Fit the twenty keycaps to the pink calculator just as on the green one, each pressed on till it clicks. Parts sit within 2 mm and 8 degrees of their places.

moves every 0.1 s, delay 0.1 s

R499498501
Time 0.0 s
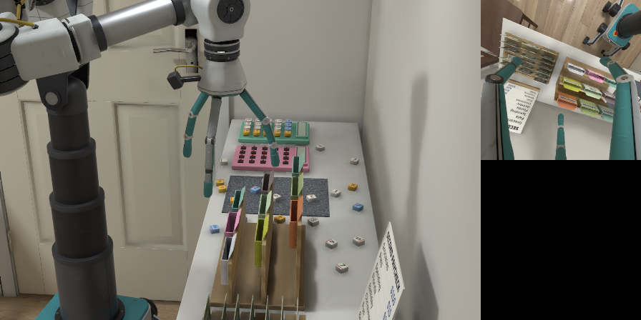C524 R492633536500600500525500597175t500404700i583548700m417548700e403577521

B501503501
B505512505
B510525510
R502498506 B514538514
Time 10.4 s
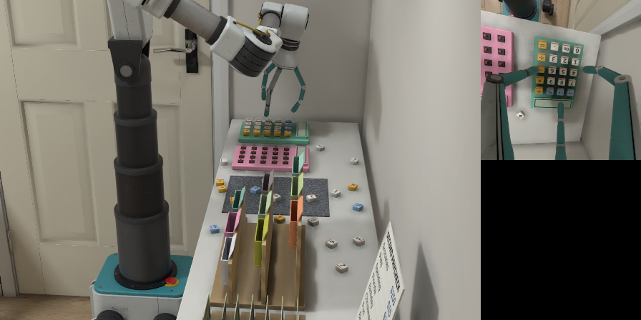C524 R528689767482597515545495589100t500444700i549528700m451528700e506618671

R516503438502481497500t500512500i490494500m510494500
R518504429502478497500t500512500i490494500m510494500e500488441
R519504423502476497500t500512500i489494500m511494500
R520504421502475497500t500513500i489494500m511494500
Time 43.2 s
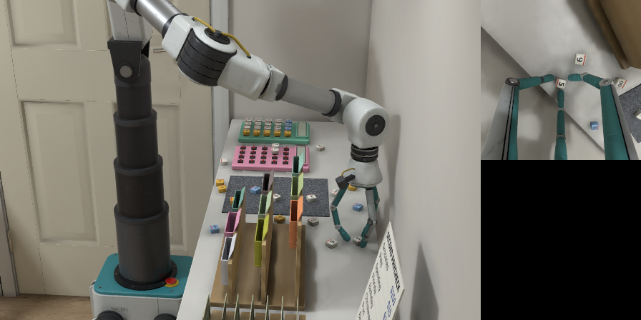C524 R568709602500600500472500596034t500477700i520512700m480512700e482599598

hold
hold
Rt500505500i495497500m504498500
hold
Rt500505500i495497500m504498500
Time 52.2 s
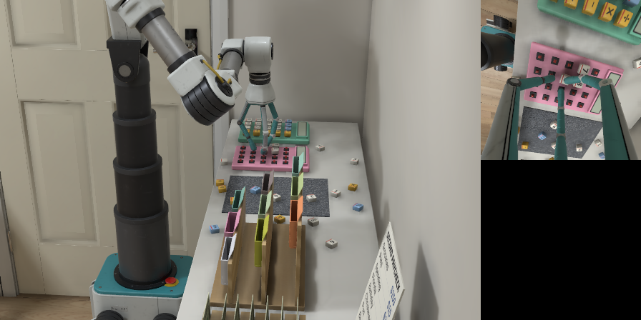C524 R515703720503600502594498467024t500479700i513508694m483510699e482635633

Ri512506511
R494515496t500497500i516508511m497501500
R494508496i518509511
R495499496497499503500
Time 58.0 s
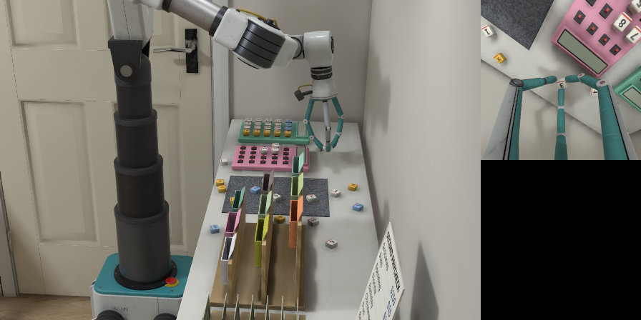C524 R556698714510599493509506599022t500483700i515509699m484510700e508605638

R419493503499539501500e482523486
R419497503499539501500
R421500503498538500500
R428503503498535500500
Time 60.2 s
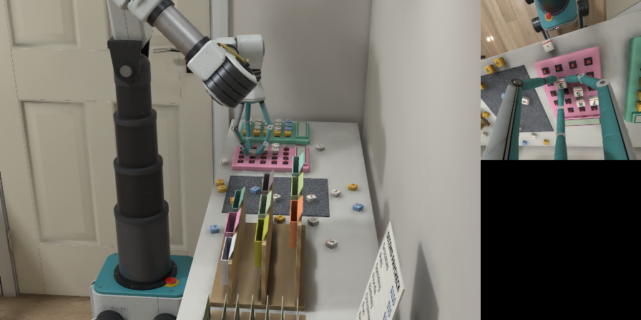C524 R508703715501599486577508564022t500483700i515509699m484509700e494625635

R500503501
hold
hold
hold
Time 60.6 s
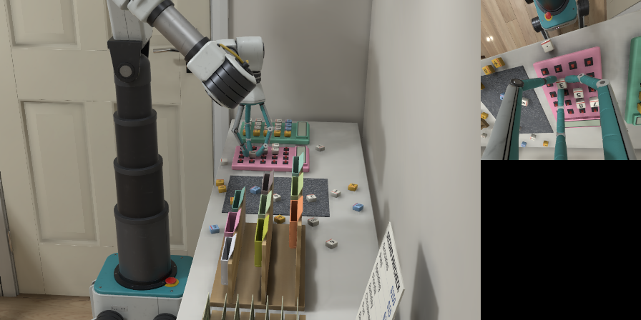C524 R508704715501599486577508564022t500483700i515509699m484509700e493625636

Rt500503499i499499500m503498499
Rt500501500m501499500
Rt500499500i501500500m499500500
R499500501t500499500i501501500m498501500
Rt500498500i502501500m498501500
Rt500498500i502501500m498501500
Rt500497500i501500500m499500500
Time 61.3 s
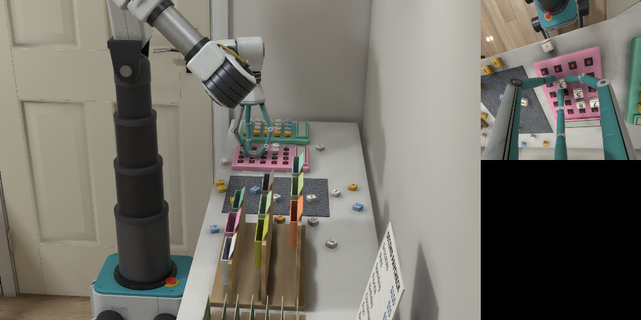C524 R508704715501599486577508564026t500481700i516509699m482510700e493625636

Rm501500500
Rt500500499i500501500
R499495501e503496499
R499491501e504494498
R501488501501500500500i501500500
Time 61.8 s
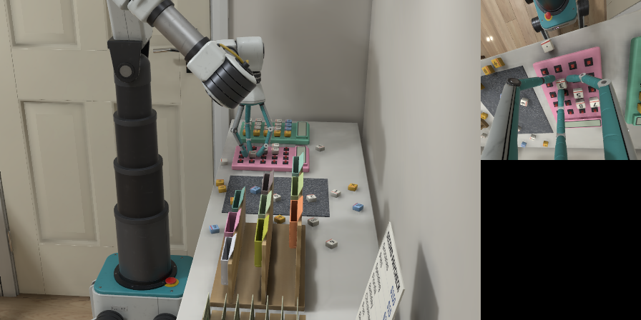C524 R508704715502599486577508564028t500480699i517510699m482511700e493625636

R503487502503500500500
R507490504507500501500
R511493507511500501500
R512498507511500501500
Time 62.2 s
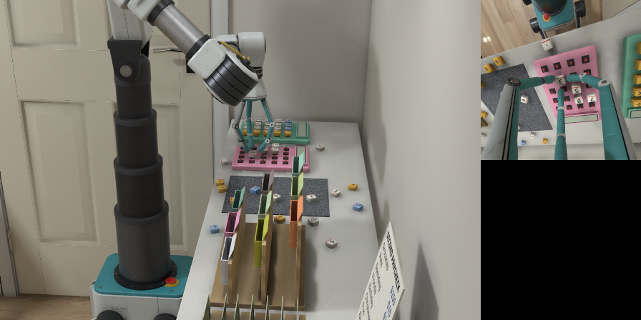C524 R510700716501600492577505564028t500480699i518510699m482511700e494623633

R509503506509500501500
R505509504
R502515503503500500500
R500518502
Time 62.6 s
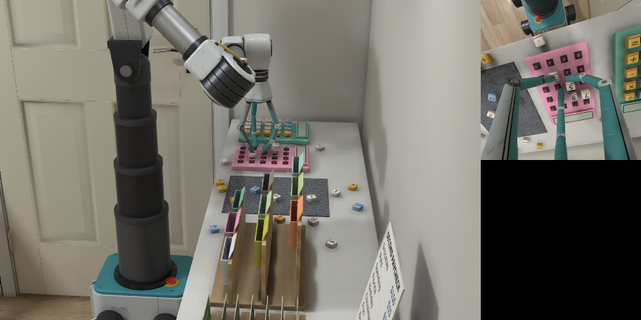C524 R513702718500600499576500564028t500479699i518510699m482511700e492623630

R500521501
R500521501t500501502
hold
Rt500500504
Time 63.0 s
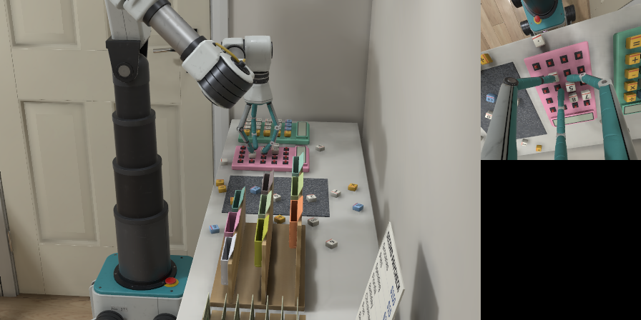C524 R512703718499600499576501565028t500480697i518510699m482511700e492623630

hold
Rt500500505
hold
R500519502t500497505i502501500m497501499
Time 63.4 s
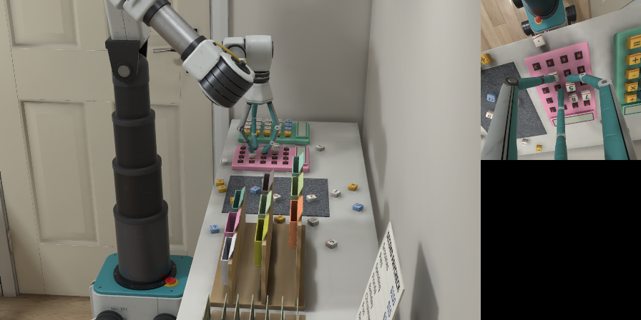C524 R512702718499600498576502565028t500480698i518510699m482511700e493623631

R500511502m497501500
R500502500i502501500m498501500
R503491493502500499500
R509482482502498500500t500498503
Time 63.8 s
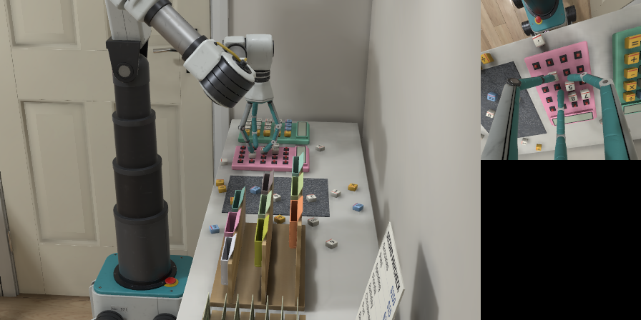C524 R513701718498600499576502565032t500479701i520511699m480512700e493623631

R518477465502496501500t500497501
R526475450502493502500t500499498e496467455
R531479439501491504500t500500497e494463451
R535482433501490504500e492462453
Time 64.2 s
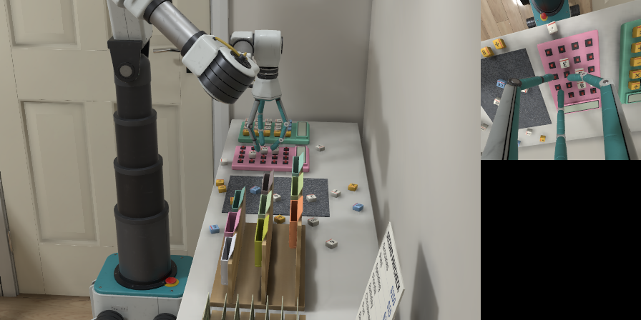C524 R520695705497600500572502569034t500476700i520512699m480512700e492615619

R537485430501490505500
R538486429501491505500
R538489428501491505500
R538491428501492505500
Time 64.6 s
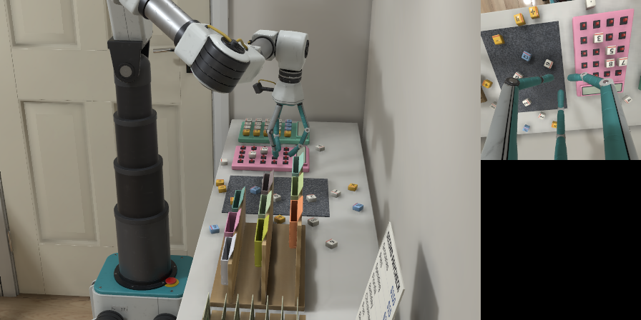C524 R530691685492600501565505576034t500476700i520512699m480512700e489606608

R537493427501493505500
R536495427501494505500
R535498426501496504500
R533502426500499504500e495485489
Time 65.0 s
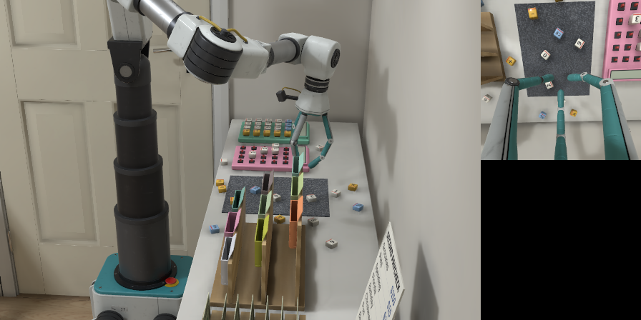C524 R541690662486599502559507580034t500476700i520512699m480512700e486599600

R530505425499503503500
R527507423498508503500
R521511422498514502500
R516513422497520501500
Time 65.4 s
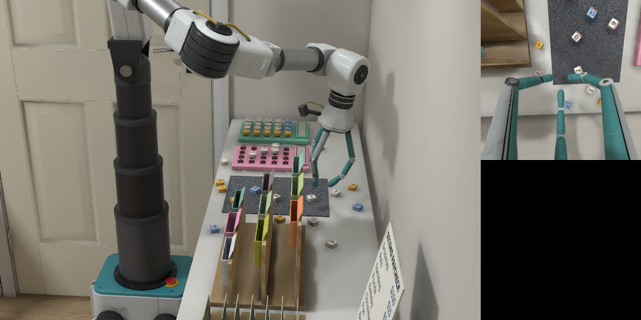C524 R551692638482598502562510578034t500476700i520512699m480512700e484595597

R508516423496525499500
R502518425495528498500e486501489
R497520432496526497500e487503490
R495521442496523497500e488502492
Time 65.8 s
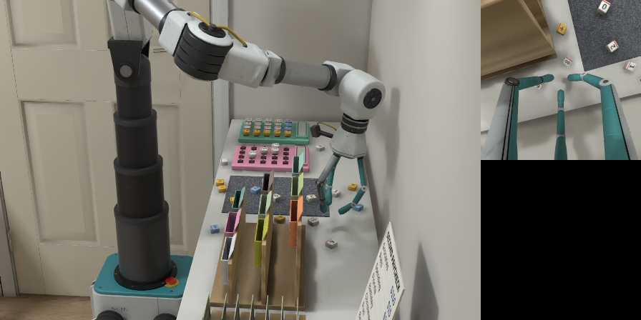C524 R554697614483598504580512559034t500476700i520512699m480512700e481595595

R495520459497517498500e492505497
R496519474498511498500
R497514487
R498508495
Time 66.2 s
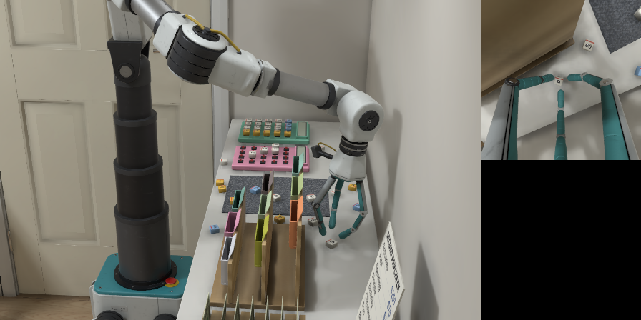C524 R553704600485599504589512543034t500476700i520512699m480512700e478596593

hold
R499501501
hold
hold
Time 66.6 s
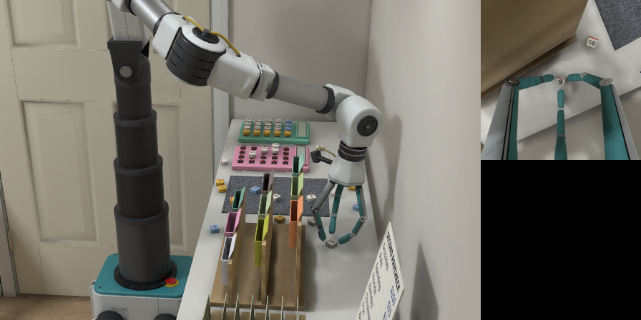C524 R553706599486599504590511542034t500476700i520512699m480512700e477597593

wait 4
R499497502
hold
hold
hold
